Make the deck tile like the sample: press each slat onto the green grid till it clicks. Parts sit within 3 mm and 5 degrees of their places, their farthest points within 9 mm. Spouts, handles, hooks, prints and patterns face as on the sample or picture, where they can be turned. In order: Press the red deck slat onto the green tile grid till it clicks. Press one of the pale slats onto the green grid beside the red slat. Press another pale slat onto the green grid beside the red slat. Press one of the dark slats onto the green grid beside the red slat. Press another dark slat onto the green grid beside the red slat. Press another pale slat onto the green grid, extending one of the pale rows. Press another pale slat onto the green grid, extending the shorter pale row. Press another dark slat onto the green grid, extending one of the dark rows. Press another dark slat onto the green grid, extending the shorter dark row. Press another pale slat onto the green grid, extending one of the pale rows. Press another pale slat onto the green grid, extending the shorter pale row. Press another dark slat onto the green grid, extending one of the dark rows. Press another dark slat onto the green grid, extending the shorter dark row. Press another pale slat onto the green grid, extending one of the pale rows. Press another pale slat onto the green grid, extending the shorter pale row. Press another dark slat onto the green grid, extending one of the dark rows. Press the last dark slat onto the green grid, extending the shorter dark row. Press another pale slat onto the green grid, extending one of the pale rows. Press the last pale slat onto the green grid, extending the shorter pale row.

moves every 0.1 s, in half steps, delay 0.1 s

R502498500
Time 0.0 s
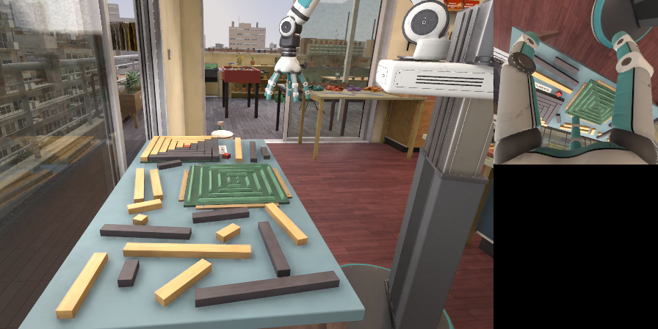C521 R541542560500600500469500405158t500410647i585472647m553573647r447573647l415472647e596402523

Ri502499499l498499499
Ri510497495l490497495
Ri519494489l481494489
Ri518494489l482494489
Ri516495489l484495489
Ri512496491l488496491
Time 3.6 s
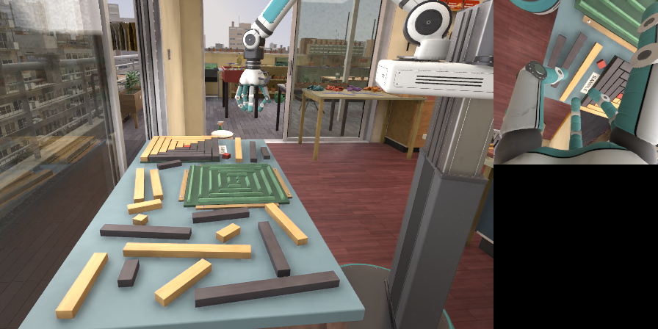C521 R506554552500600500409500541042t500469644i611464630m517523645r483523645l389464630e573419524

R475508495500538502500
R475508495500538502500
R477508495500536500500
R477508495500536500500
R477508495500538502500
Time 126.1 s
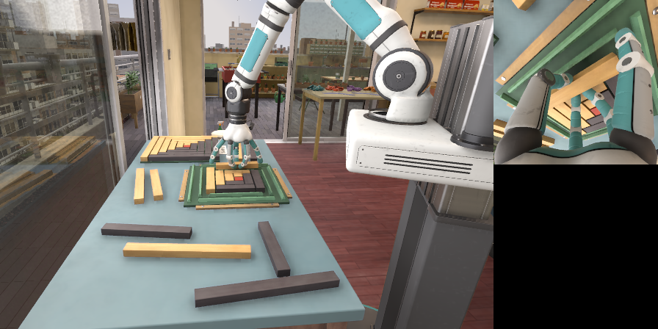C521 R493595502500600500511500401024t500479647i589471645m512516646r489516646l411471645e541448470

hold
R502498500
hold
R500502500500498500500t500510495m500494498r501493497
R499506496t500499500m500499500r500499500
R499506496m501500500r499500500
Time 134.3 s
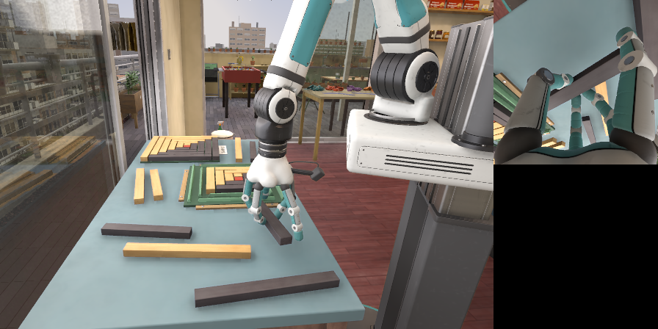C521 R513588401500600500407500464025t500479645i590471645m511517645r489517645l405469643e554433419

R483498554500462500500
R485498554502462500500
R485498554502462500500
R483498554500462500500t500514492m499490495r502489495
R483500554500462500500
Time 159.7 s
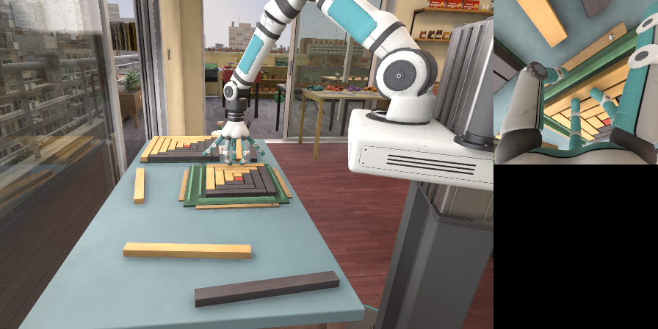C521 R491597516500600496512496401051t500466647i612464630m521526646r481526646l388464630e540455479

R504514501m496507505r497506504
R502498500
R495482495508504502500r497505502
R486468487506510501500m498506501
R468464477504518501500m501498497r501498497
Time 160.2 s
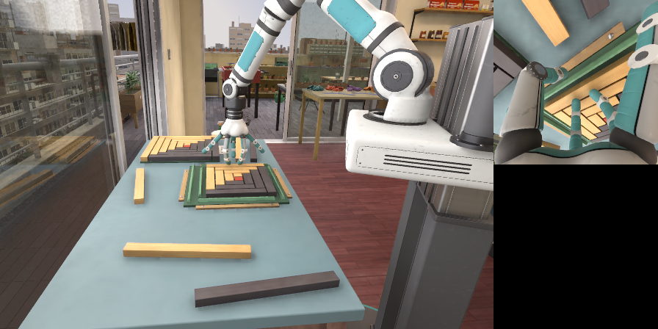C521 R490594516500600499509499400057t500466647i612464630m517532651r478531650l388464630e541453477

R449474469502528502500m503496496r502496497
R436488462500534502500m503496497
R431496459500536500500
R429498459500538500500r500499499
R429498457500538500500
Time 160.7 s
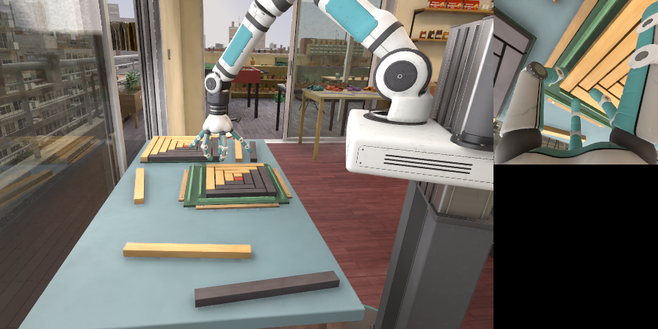C521 R474589506500600500480500402052t500466647i612464630m520528647r480528647l388464630e536453470

R429500457500538502500
R429500457500538502500
R429498459500538502500
R429498459500538500500
R429500459500538500500
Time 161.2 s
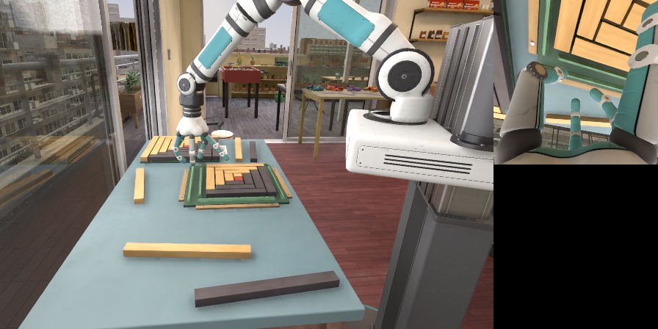C521 R454589494500600500446500416052t500466647i612464630m520528647r480527646l388464630e527459464

R429500459500538502500
R429498459500538502500
R429498459500538502500
R431500459500538502500
R431500461500538502500
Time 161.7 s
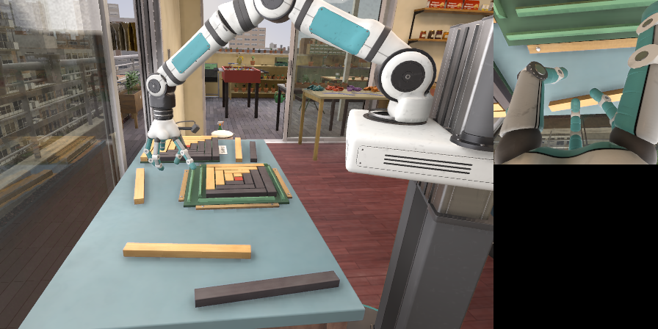C521 R434589482500600501420500440052t500466647i612464630m520528647r480527646l388464630e518470458

R431500461500536502500
R434504462500534502500
R449510471500528500500
R465516480500520500500
R484518490500510502500
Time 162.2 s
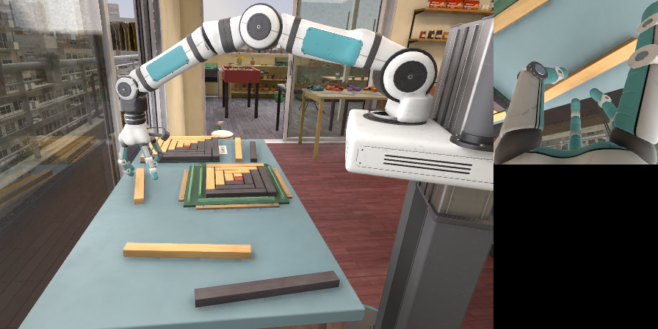C521 R416591472501600501405501468052t500466647i612464630m520528647r480527646l388464630e509487453

R496518497
R502512500
R502510500
hold
hold
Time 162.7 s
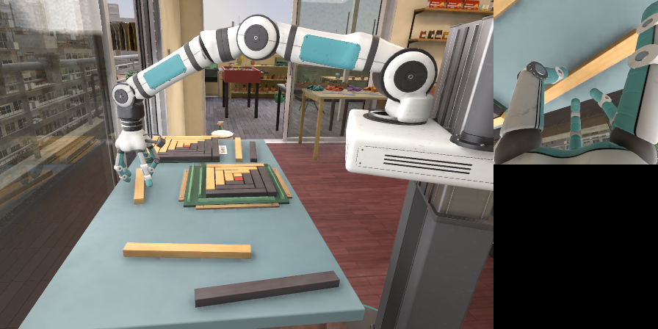C521 R415596471500600501405500470052t500466647i612464630m520528647r480527646l388464630e508493453

hold
hold
hold
R504514503500502500500t500502500m499498499r501499500l499500499
R505528503t500505500m497495499r503496500
R505530503t500508500m495492500r505494500
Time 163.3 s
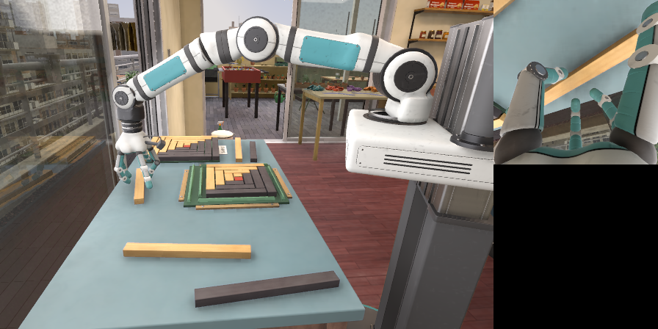C521 R415598472500600501404500471050t500467646i612464630m519527647r480527646l389464631e507494453

R504520503t500510500m493491500r506492500l498499498
Rt500511500m493491500r507491500l498499498
R504500501t500503499m498498499r502498499
Rt500506497i497501503m497495497r504495497l501500501
Rt500512493i494502505m494491494r506491494l504501503
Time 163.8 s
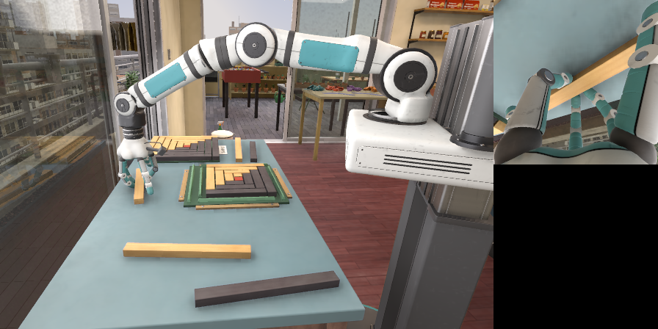C521 R415602472500600501404500471029t500477647i612464630m513518647r487519646l388464630e507497453

Rt500515492m493489493r507490494l507502506
Ri494502505r505491495l506502505
R502494500i494502505m495489495r504490496l506502505
R502490500i494502505l506502505
R502478500i494502504m496489495l506502504
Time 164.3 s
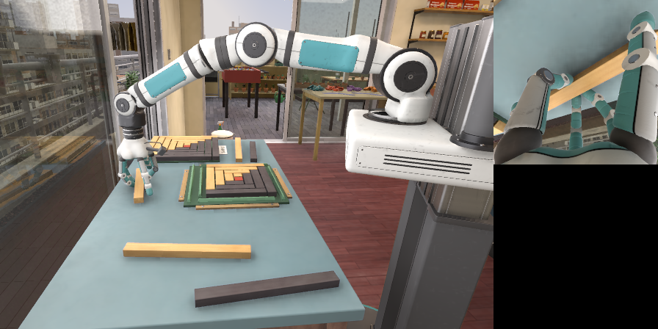C521 R415601472500600501404500471025t500479645i603467638m511517645r489517645l397467638e507497453

R504464501i496501503r504490495l503501502
R512454502
R523452505500502500500i497501502r503490495
R547456508500506500500i500500499l497499498
R571464511498508500500
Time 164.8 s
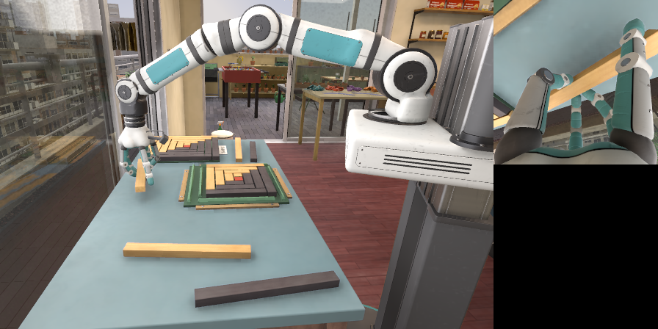C521 R418592472500600501404500472025t500479645i598468642m511517645r489517645l403469642e509488453

R589476515498510500500i499500501m497488495
R597490516500510500500i494502503
R601498515500510500500i495502503r502489495
R603498515500512498500t500514492i499500501m497488494
R601500513500512498500i498501501
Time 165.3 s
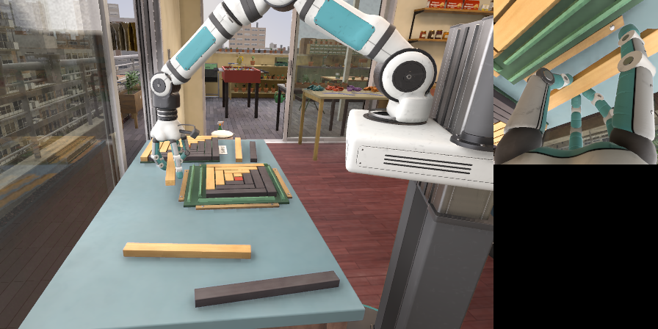C521 R443588476499600501402499481025t500479646i594470643m511516646r489517645l402468641e520464455

R595506514500510498500i499500500
R577512512498508500500t500515492i501500499m498488494
R553518509498506500500i499500500
R530522504
R510524500
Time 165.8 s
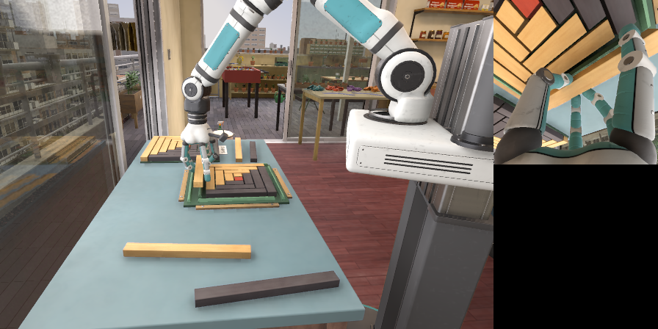C521 R463591479499600500401499489025t500479646i593470643m511516645r489516645l402468641e529453457

R502518500i497501501r502490495
R502512500
hold
hold
Rm499488495r501489496
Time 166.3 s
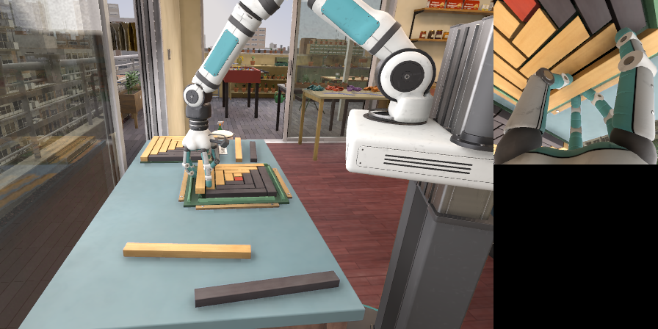C521 R464595479500600500401500489024t500479646i589471645m511516645r489516645l402468641e527456458

hold
R502498502t500512494m498492496r501493497l499500499
R502502502t500504499m499497499r500497499
R502506502t500499500m500501500r500500499l499500500
R502504502
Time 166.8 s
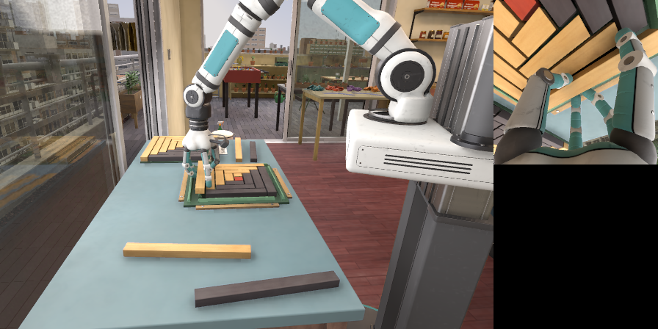C521 R464596479500600500401500489026t500477647i589471645m511516646r488516646l404469643e527456458

Rt500500499m501500499r499501499
Rt500499500m501500500r499501500
Rt500497500m502502500r498502500l500499500
R500494500t500492500i508498496m506507500r495506501l495498497
R494490499t500487500i515495491m508509500r493509501l491497493
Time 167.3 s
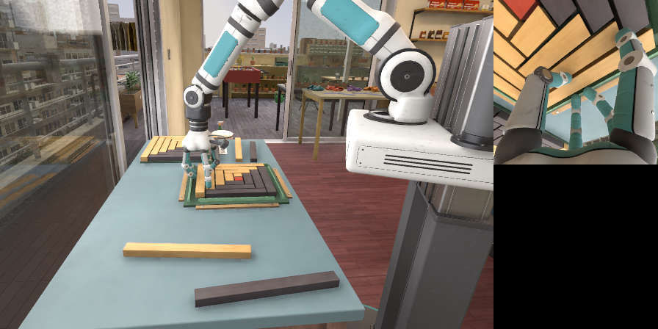C521 R463596479500600500401500489034t500473646i591470644m514520646r486520645l400467640e527456458

R478490495t500492500i516495490m506508501l494498495
R468494495t500497501i514495490l490497492
R470500496i509497493l491497492
R478504497i506498495
R490512498i504499497l494498494
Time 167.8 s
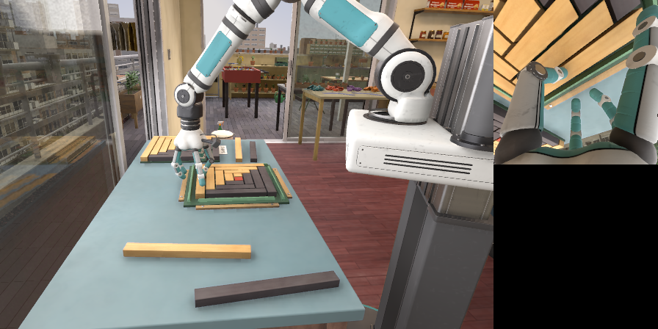C521 R457595478500600500401500489052t500466647i610464632m520527646r481527646l392465634e525459457

R500522500l496499496
R502538500
R500552500
R500552500i501500499l494498494
R498550500t500497504
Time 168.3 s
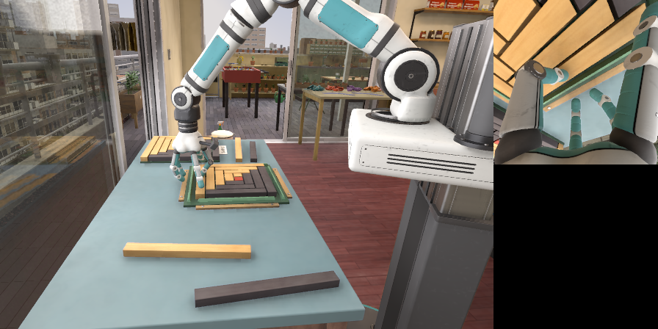C521 R457597478503600501401503489050t500469643i612464630m520527646r481527646l392465633e522462457

Rt500496505l496499496
Rt500495506i502499498l496499496
Rt500495507
Rt500494507l496499496
R498546500t500494507i500500499
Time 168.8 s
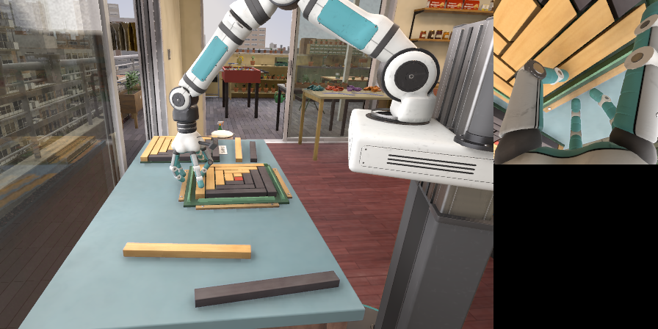C521 R457597478505600501401505490050t500468644i613463629m520527646r481527646l390465632e521463457

R498540500t500494507
R498530500t500493507i501500499
R500514500i502499498
R504498501
R509480508i503499497
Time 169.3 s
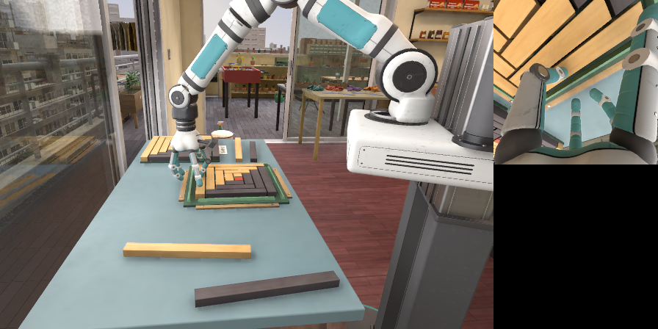C521 R456596478503600501401503489052t500466650i611464631m520527646r481527646l390465632e523461457

R517466518t500495501
R528462541t500501497
R541474560501502504500t500504496
R548488575
R552496582500504500500t500502498
